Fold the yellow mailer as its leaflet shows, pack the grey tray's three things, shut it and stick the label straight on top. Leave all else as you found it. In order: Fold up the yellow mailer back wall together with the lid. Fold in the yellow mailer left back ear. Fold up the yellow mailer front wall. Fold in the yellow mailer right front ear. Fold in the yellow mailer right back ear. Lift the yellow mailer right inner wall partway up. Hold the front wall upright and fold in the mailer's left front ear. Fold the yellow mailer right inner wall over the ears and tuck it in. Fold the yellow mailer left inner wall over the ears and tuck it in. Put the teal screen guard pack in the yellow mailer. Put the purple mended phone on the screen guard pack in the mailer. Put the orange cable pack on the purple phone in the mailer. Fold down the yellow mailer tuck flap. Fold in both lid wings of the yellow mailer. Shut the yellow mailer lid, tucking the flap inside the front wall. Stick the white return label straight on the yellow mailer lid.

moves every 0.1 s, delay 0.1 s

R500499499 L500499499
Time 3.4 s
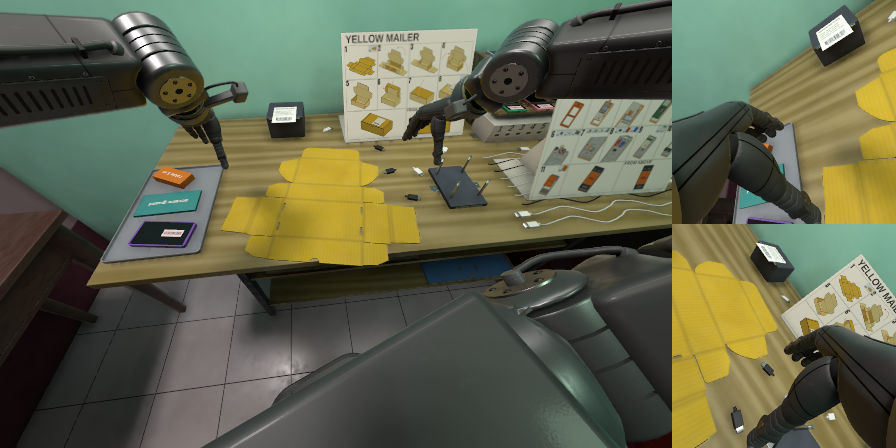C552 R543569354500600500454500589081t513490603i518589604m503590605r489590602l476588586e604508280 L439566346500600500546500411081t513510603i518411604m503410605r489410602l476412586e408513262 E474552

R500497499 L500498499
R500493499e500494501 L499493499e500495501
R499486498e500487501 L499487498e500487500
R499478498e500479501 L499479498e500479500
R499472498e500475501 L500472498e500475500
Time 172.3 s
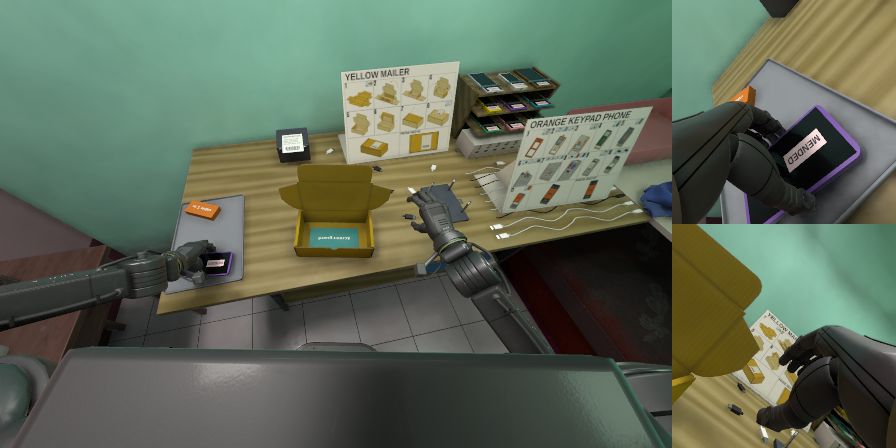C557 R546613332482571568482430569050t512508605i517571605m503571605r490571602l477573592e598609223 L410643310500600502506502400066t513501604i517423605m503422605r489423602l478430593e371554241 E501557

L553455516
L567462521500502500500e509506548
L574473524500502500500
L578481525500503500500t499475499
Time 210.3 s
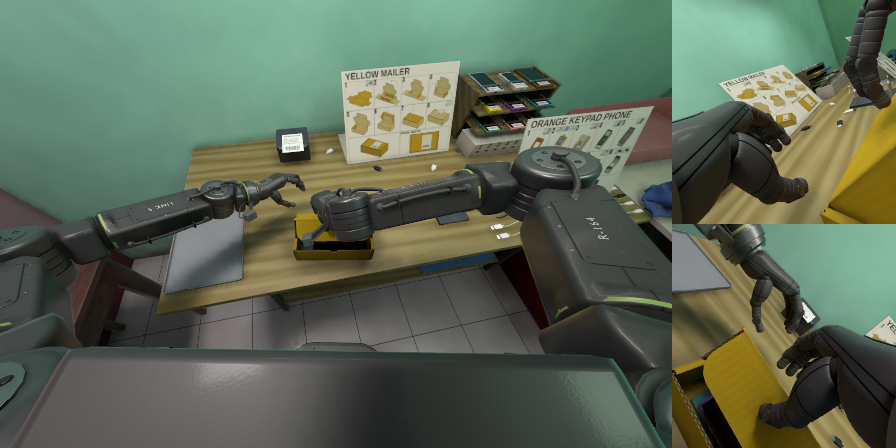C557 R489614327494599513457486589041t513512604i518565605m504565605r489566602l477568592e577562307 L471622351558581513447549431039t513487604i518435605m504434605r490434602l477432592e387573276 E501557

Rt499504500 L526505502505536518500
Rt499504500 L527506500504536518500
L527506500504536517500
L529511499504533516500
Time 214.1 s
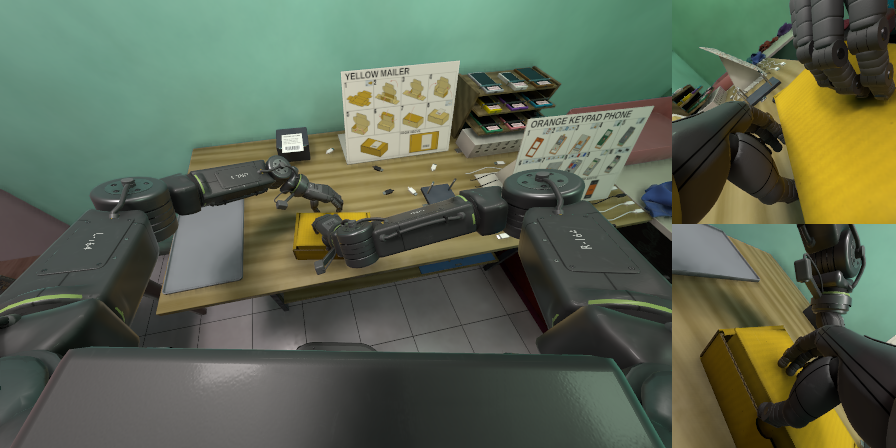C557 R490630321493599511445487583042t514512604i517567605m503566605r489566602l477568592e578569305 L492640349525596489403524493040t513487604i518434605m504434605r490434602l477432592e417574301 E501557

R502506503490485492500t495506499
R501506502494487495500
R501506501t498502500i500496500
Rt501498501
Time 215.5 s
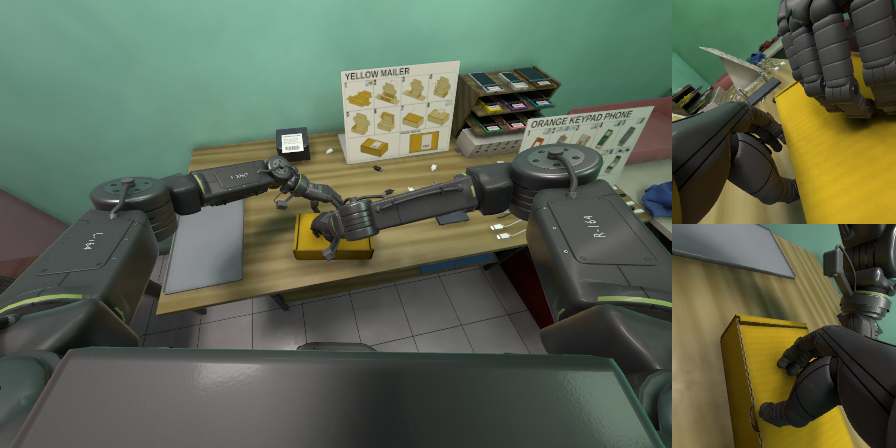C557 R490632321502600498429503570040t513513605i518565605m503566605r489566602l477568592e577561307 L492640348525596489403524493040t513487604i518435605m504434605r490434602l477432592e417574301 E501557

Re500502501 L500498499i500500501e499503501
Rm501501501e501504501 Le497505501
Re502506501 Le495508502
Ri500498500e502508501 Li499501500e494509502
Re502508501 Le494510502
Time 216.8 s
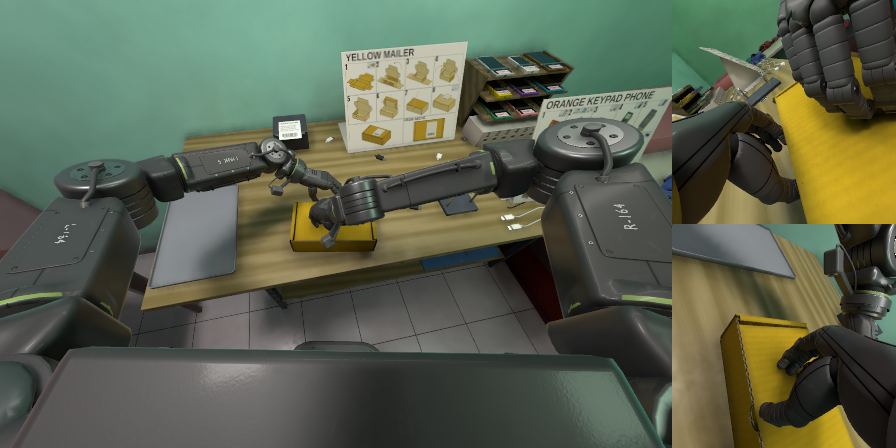C557 R491619322502600498429503570040t513513605i517565605m504566605r489566602l477568592e579552307 L492626348525596489403524493040t513487604i517434606m504434605r490434602l477432592e413566302 E501557

R514475496499499500500 L485475510t500495501i501506500m500505500r500505500l500505500
R523468500500494501500i500501500m500500501 L470463511t500495500m500505500
R529472505500487501500i501501500m500499499 L458458507501498499500t500495500i500505500m500505500r500505500l499505500
R533485512500479501500e532477481 L454460507505489497500t500496499i500503499m500502499r500504500l499504500
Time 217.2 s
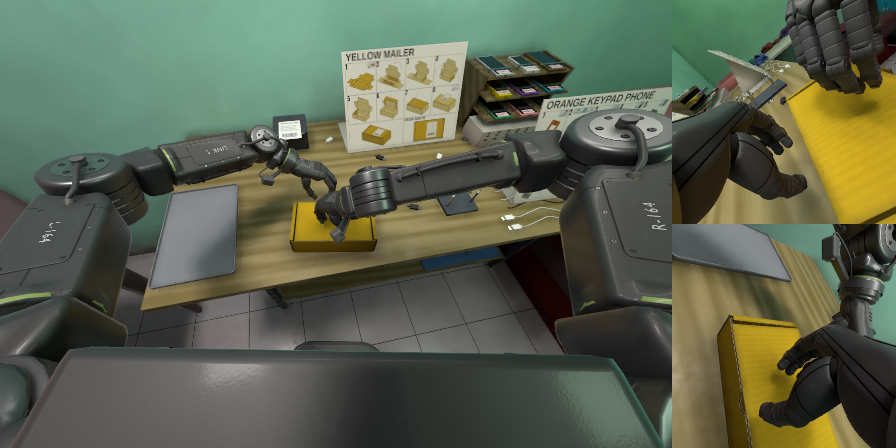C557 R495612321502600498426503567040t513513605i517565605m504567607r489566602l477568592e583548305 L486618351525596489403524493030t513482605i518440606m504439605r490438602l477436592e410562301 E501557

R535496518500475501500m500499499 L458467511509478494500t500492498i499505499m500502499
R536502523500472502500 L470477516513470492500t500499500i500501500
R536503524501472502500 L480486519515465490500t500496499i500503500m500502500
R537504525501471502500 L488491520516464490500t500502501i500499501m500501501
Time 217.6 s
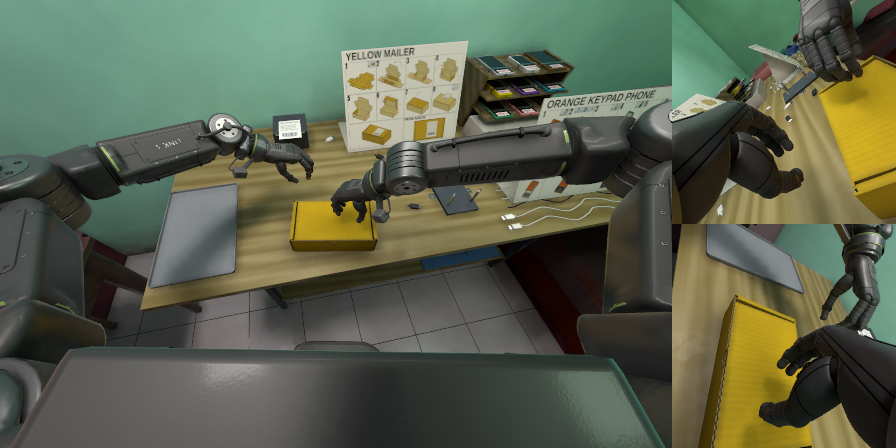C557 R507610328502600498410503544040t513513605i518565605m504566606r489566602l477568592e594541299 L473607356531595506409532473022t513477604i518443605m504442605r490442602l476440592e397556292 E501557

R537504525502471502500 L492493519516463489500i500499500
R536505524501470503500 L495492518516464488500
R534505521501471503500 L494492518517464488500e513459512
R524503514501479502500 L491492520517463489500e512483511
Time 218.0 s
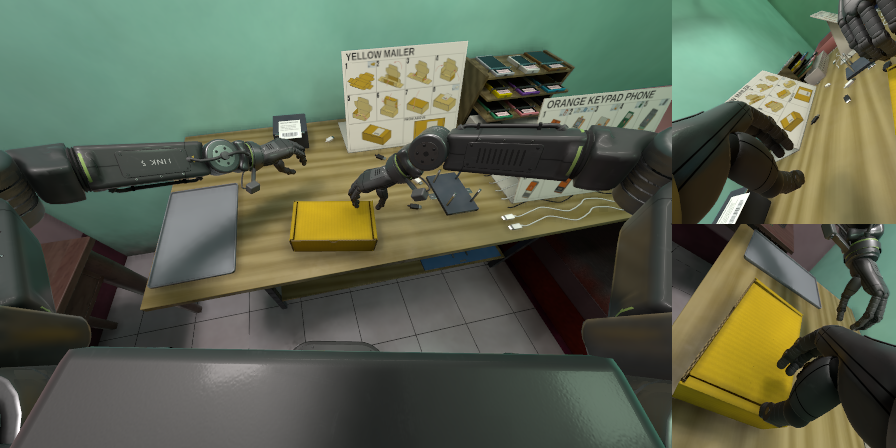C557 R520612338500600499400500509040t513513605i518565605m504566606r489566602l477568592e600547295 L471604364534585541436552444024t513479605i518442605m504442605r490442602l476440592e393544289 E501557

R513501507 L488495522516462491500e509513509
L488497522516461491500e513523513
R500500499500499500500 L490498522516462491500
L492500527516462490500
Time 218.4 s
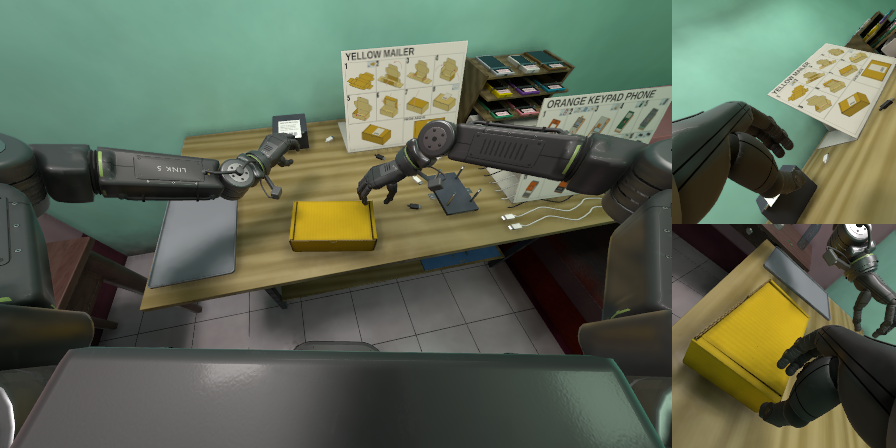C557 R523612340499600500400499499040t513513605i518565605m504566606r489566602l477568592e601549295 L467602372522573564465567435024t513479605i518442605m504442606r490442602l476440592e395546291 E501557

L493504534516463491500
L492514544513469492500e545536525
L491524553510477494500e550535523
L491531556506487496500e548532518
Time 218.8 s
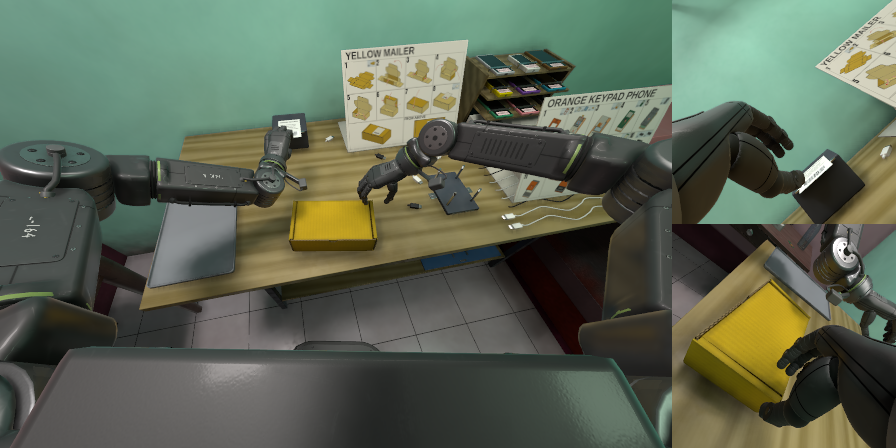C557 R523612339498600500400498499040t513513605i518565605m504566606r489566602l477568592e601550295 L463604384500560580497580440024t513479605i518442605m504442606r490442602l476440592e405556299 E501557

L492533554e547531514
L494530544
L495525534500499500500
L497517520
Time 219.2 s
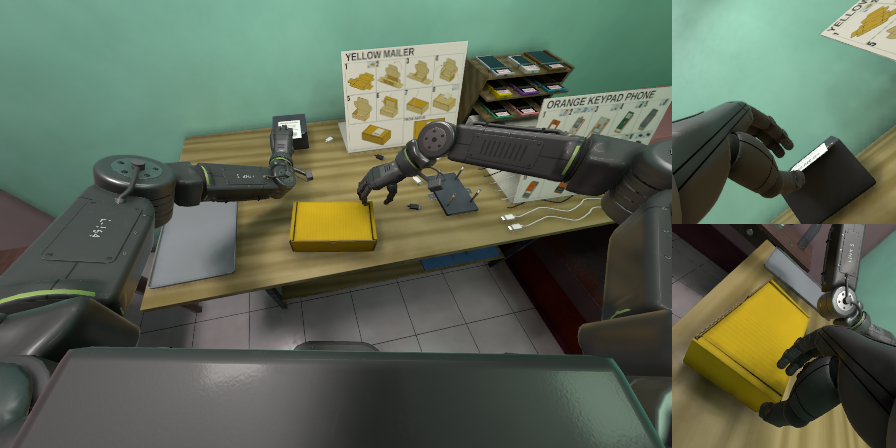C557 R523613339499600500400499499040t513513605i518565605m504566606r489566602l477568592e601550294 L460615402495557582504582443024t513479605i518442605m504442606r490442602l476440592e420567304 E501557

hold
hold
hold
hold
L498501507
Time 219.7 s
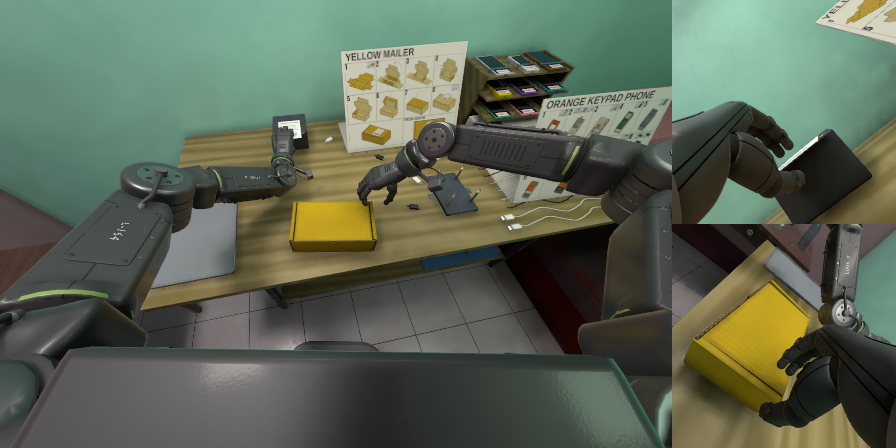C557 R523613339499600500400499499040t513513605i518565605m504566606r489566602l477568592e601550295 L459618406495557582504582443024t513479605i518442605m504442606r490442602l476440592e425571305 E501557

L497501514
L496501519
L497500517
L498499512
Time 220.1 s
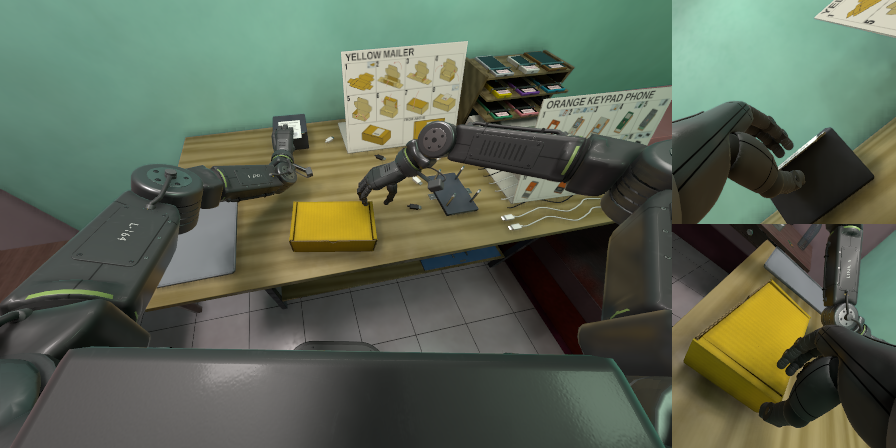C557 R523613339499600500400499499040t513513605i518565605m504566606r489566602l477568592e601550295 L458619409495558582504582443024t513479605i518442605m504442606r490442602l476440592e429572305 E501557

hold
hold
hold
L499499498
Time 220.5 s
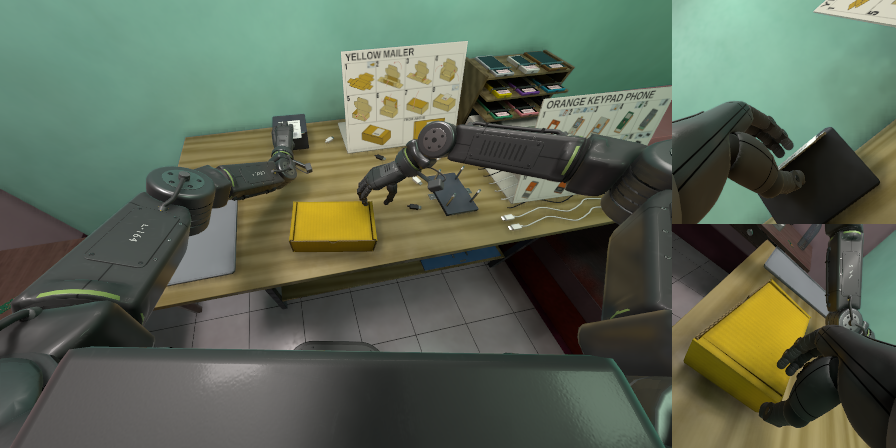C557 R523613339498600500400498499040t513513605i518565605m504566606r489566602l477568592e601550295 L458619413495558582504582443024t513479605i518442605m504442606r490442602l476440592e432574306 E501557

hold
Lt500495500i500505500m500506500r500505500l500505500
hold
Lt500495500i500505500m500506500r500505500l500505500
Lt500495500i500505500m500506500r500505500l500505500
Lt500495500i500505500m500506500r500505500l500505500
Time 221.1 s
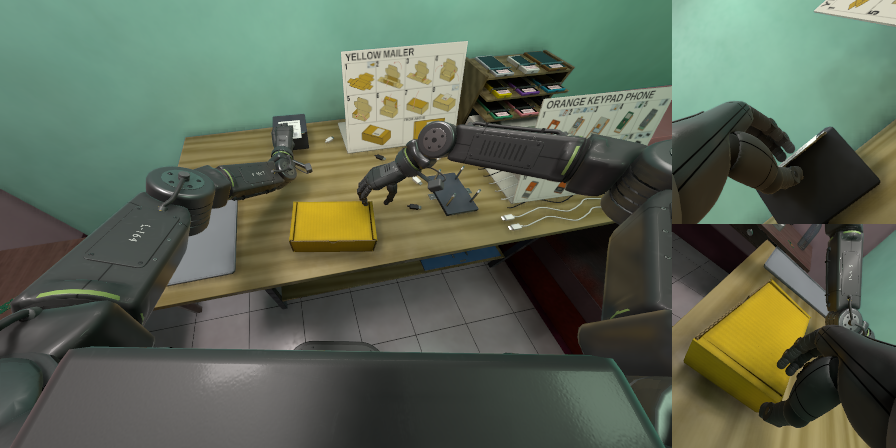C557 R523613339498600500400498499040t513513605i518565605m504566606r489566602l477568592e601550295 L458619413495558582504582443012t513473605i518448605m504449606r490447602l476446592e432574306 E501557

Lt500495500i500505500m500506500r500505500l500505500
Lt500495500i500505500m500501499r500505500l500505500
Lt500495500i500505500r500505500l500505500
Lt500494500i500503500r500505500l501505500
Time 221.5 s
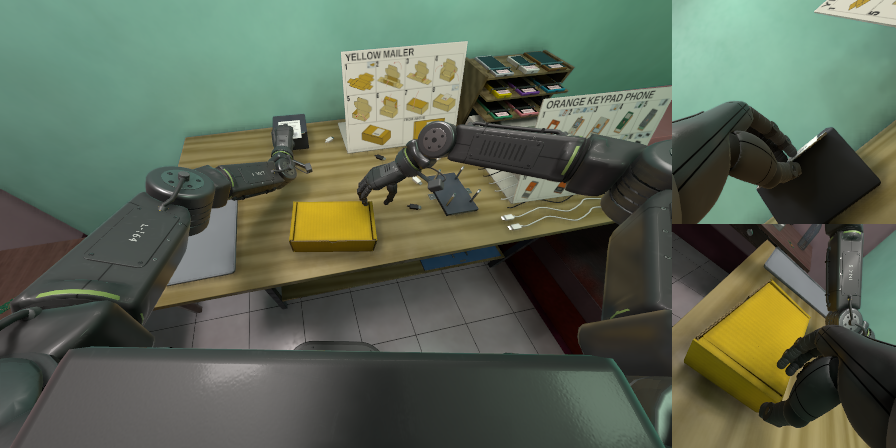C557 R523613339498600500400498499040t513513605i518565605m504566606r489566602l477568592e601550295 L458619413495558582504582443005t513469605i518452606m504451606r490454602l476452592e432574306 E501557

Lt500497499i500503499m500503499r500505500l501505500
Lt501492497i499505498m500504499r500502499
Lt501491496i499506497r500503499
Lt501490497i499506498m500504499l500502500
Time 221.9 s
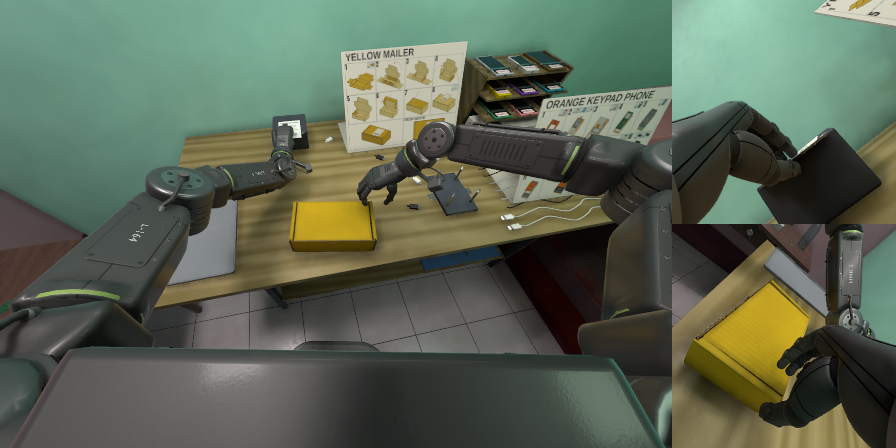C557 R523613340498600500400498499040t513513605i518565605m504566606r489566602l477568592e600550295 L458618413494557582504582443003t513468605i518453606m503453605r489455603l477456592e432574306 E501557

Lt501492498
Lt501492498i500507498r501503499
Lt501492497i500508497m500505498r501504498
Lt501491497i500509497
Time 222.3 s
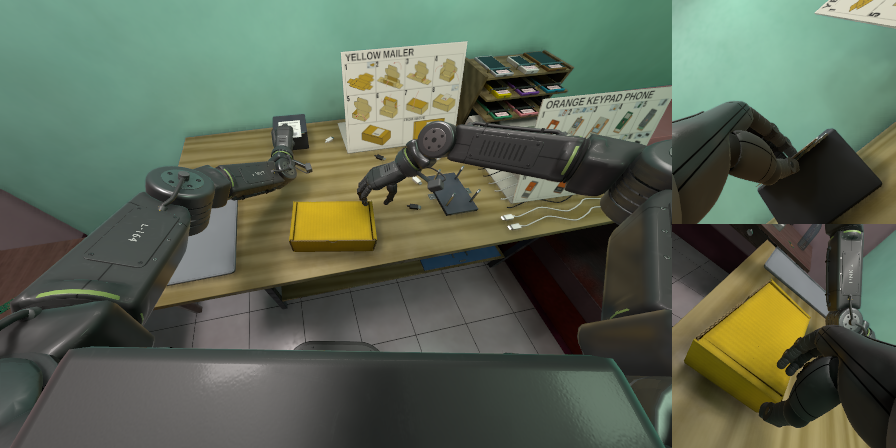C557 R523613340498600500400498499040t513513605i518565605m504566606r489566602l477568592e600550295 L458618413494557582504582443000t513466604i518453606m503453605r490455603l477458592e432574306 E501557

Lt501490496m500506498
hold
hold
L500497500
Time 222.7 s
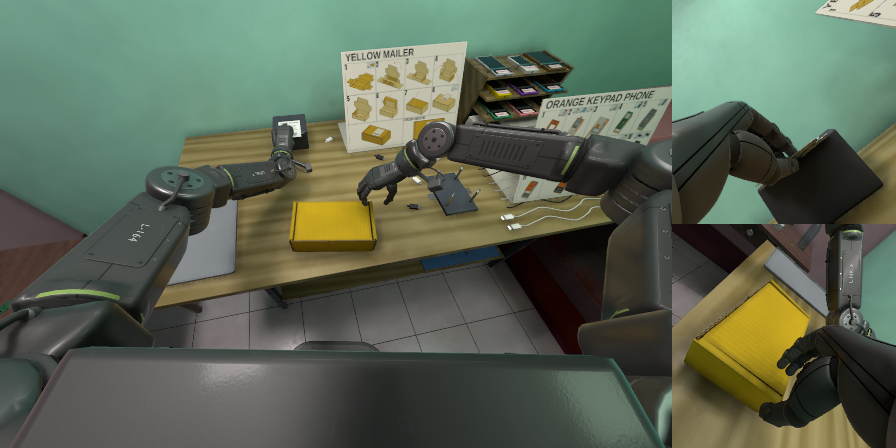C557 R523613340498600500400498499040t513513605i518565605m504566606r489566602l477568592e600550295 L458618413494557582504582443000t513465604i518454606m503453606r490456602l477458592e432574306 E501557

L499488501
L499477504
L499468506e493480505
L500462503e490475505
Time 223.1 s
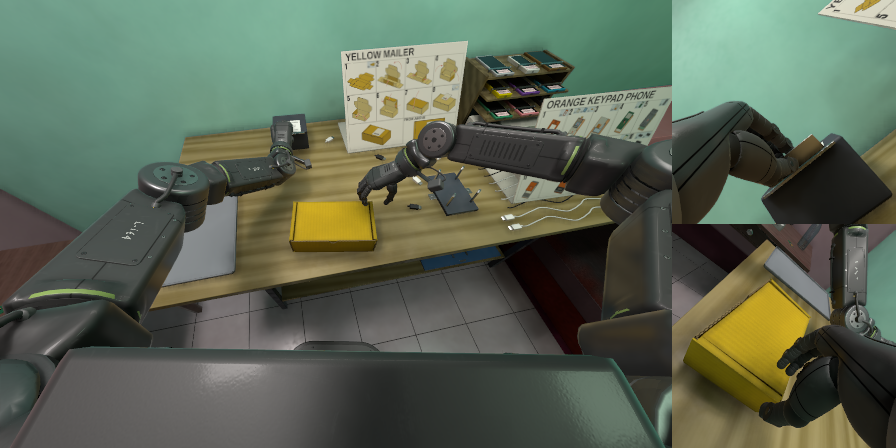C557 R523613339499600500400499499040t513513605i518565605m504566606r489566602l477568592e601550294 L458613414494558582504582442000t513464603i518455605m503456605r490458601l477458592e430570306 E501557

L501457498r500499500l500501500
L506461483501501500500
L515470463502502500500
L523480444502503500500e468480492
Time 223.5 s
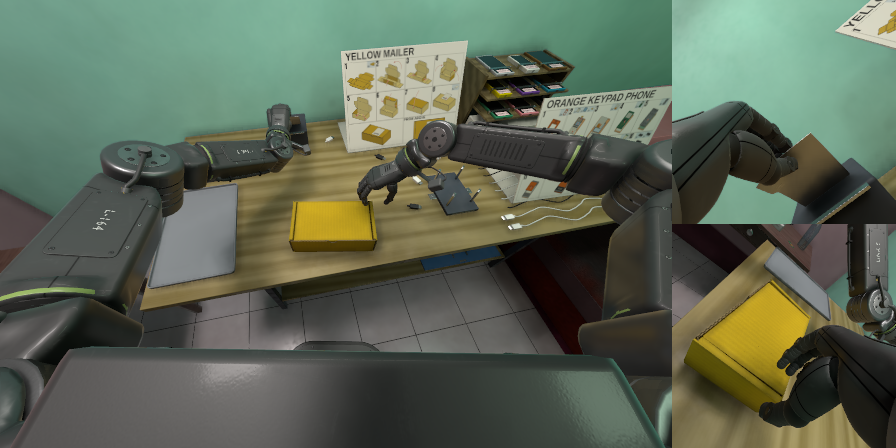C557 R523612339498600500400498499040t513513605i518565605m504566606r489566602l477568592e601550294 L460600410495557582503582443000t513464603i518455605m503455605r490457601l477459592e422561306 E501557

L528485432502504500500e472485492
L531490427502504500500t500493498i499508497e476493491
L533495424503505500500e478513488
L534500424503505500500e480533484
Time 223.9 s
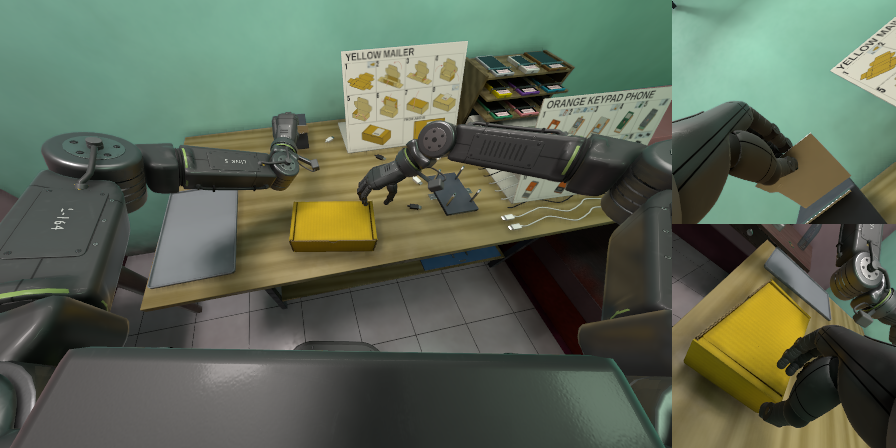C557 R523612339498600500400498499040t513513605i518565605m504566606r489566602l477568592e601550295 L469596391498555583501583445000t513464604i518456605m503455605r490457601l477459592e414557304 E501557

L534504423503505500500e485548481
L535506423503505499500e491565474
L535507422504505499500e498579465
L535508422504504499500e506588455
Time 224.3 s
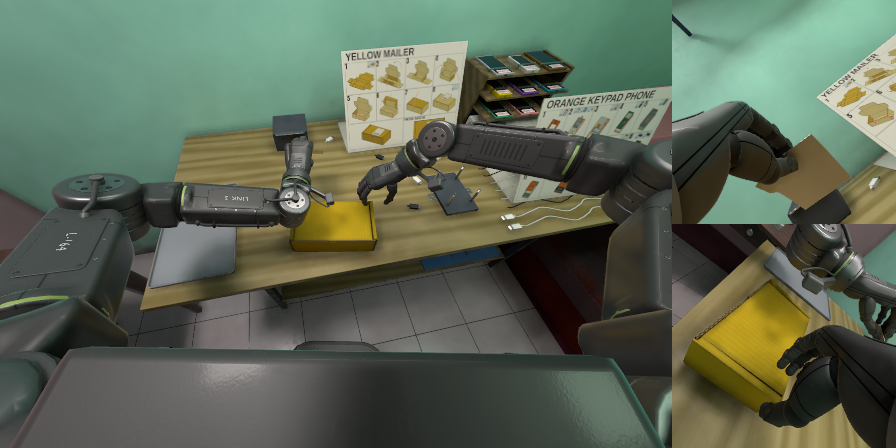C557 R523613339498600500400498499040t513513605i518565605m504566606r489566602l477568592e601550295 L481598366503553585498585447000t513464604i518456605m503455605r490457601l477459592e409570298 E501557

L534508423504504500500e514585449
L533508423504504500500e520577446
L534508423504504500500e525569443
L530513429504504499500e526559440
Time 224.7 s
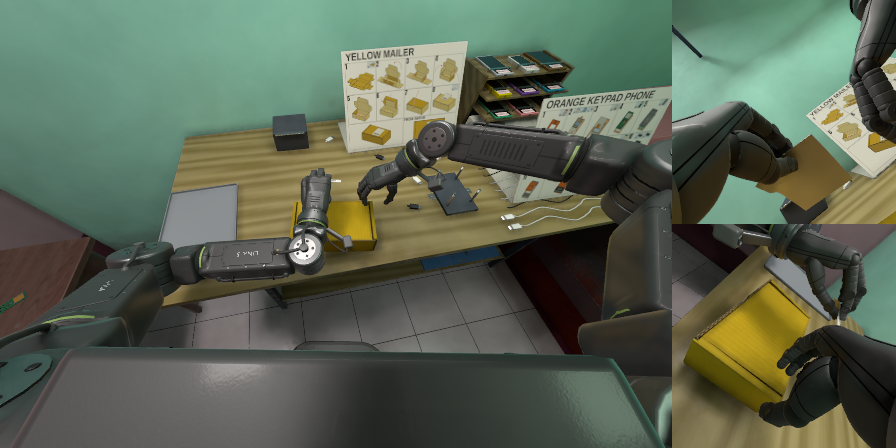C557 R523613340498600500400498499040t513513605i518565605m504566606r489566602l477568592e601550295 L493600341507550586495586450000t513464604i518456605m503455605r490457601l477459592e412597283 E501557

L523522442e521547440
L514524460e514532451
L507518478501501500500e507517470
hold
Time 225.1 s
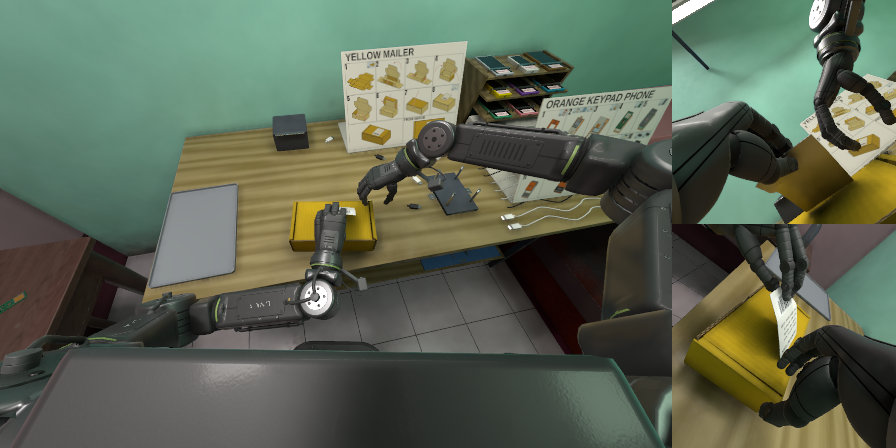C557 R523612340498600500400498499040t513513605i518565605m504566606r489566602l477568592e600550295 L501606324510548587495588453000t513464604i518456605m503455605r490457601l477459592e419614265 E501557

hold
Lm501504498
hold
L500501498
L500507495e501504490
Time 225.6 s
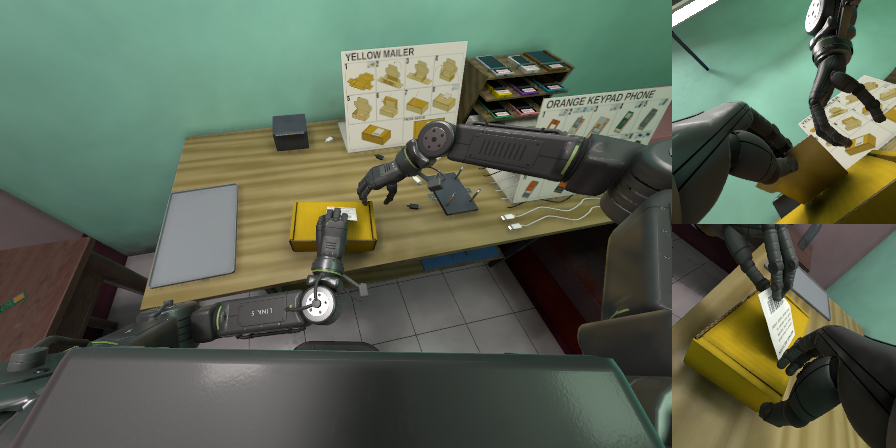C557 R523613340498600500400498499040t513513605i518565605m504566606r489566602l477568592e600550295 L501608322510548587494588453000t513464604i518456605m504455605r490457601l477459592e420615262 E501557

L500515493e502508481
L499519491e503510474
L499519492e503509474
L499514494e503506481
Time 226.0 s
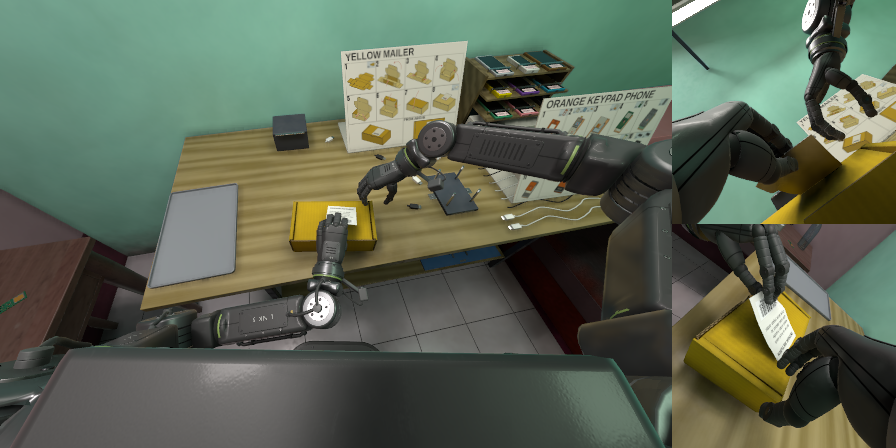C557 R523612340498600500400498499040t513513605i518565605m504566606r489566602l477568592e600550295 L501612320510548587494588453000t513464604i518456605m504455605r490457601l477459592e421618255 E501557

hold
hold
hold
hold
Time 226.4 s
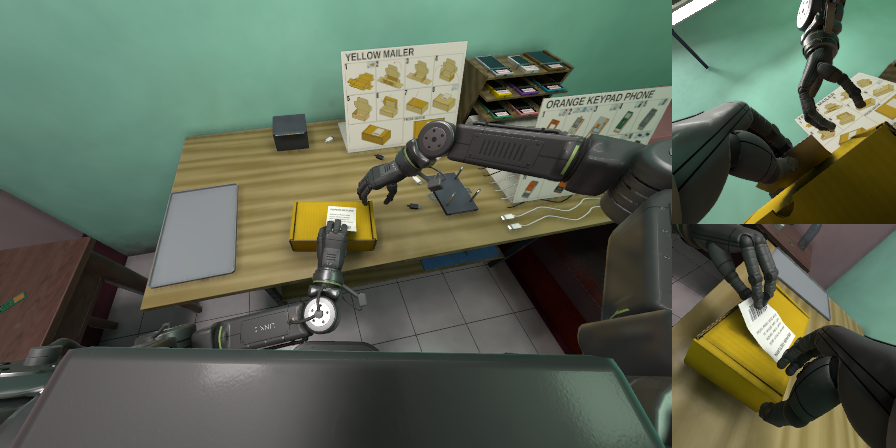C557 R523613340498600500400498499040t513513605i518565605m504566606r489566602l477568592e600550295 L501615320510548587494588453000t513464604i518456605m504455605r490457601l477459592e421619252 E501557

hold
hold
L499499499
hold
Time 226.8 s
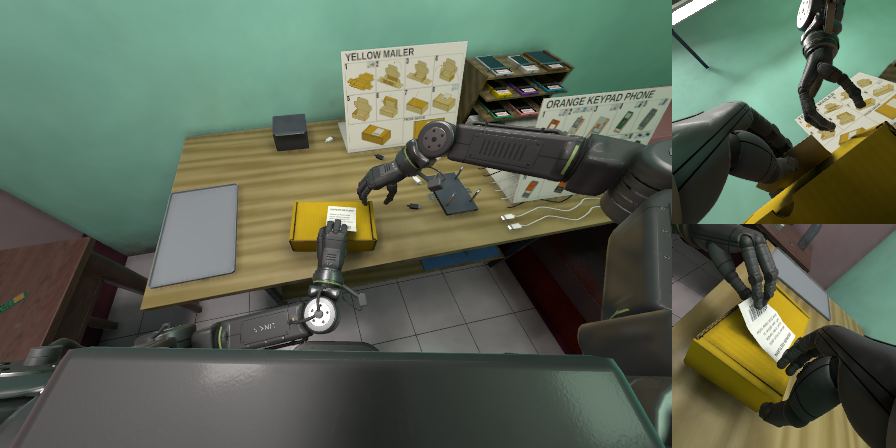C557 R523613340498600500400498499040t513513605i518565605m504566606r489566602l477568592e600550295 L501615320510548587494588453000t513464604i518456605m504455605r490457601l477459592e421619252 E501557

hold
R482500498 L500499504500495500500e511505494
R465500497 L500499507500491500500e521509488
R451501496 L500500507500491500500e521509488
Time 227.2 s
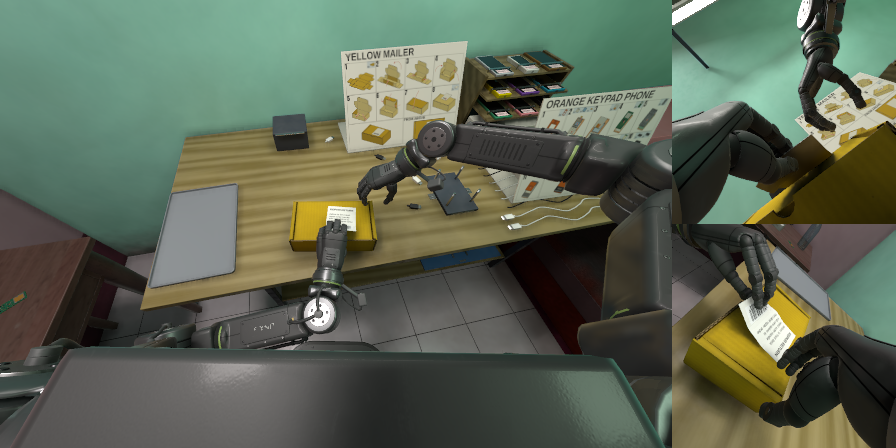C557 R522613340498600500400498499040t513513605i518565605m504566606r489566602l477568592e600550296 L501615320509548587494588453000t513464604i518456605m504455605r490457601l477459592e421619252 E501557

R448501496
R452504496
R459507496e470501517 L500499499m500505497
R473507497
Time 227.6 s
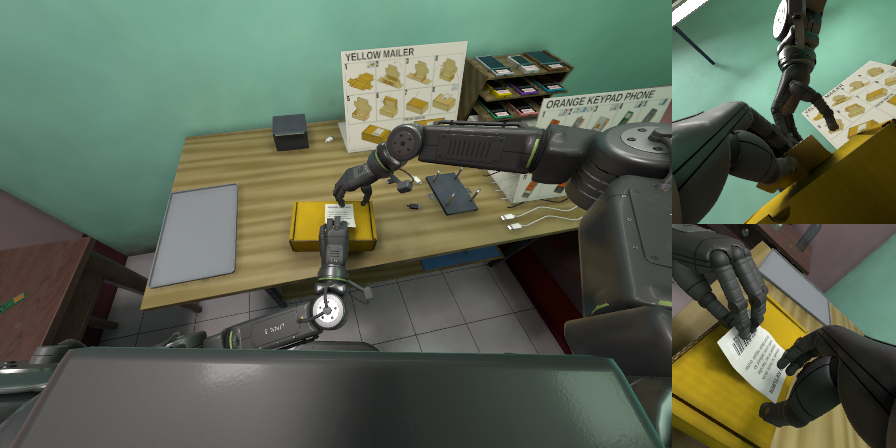C557 R506613338499600499400499499040t513513605i518565605m504566606r489566602l477568592e590550302 L501615322502548588498588452000t513464604i518456605m504455605r490457601l477459592e427621249 E501557

hold
hold
hold
hold
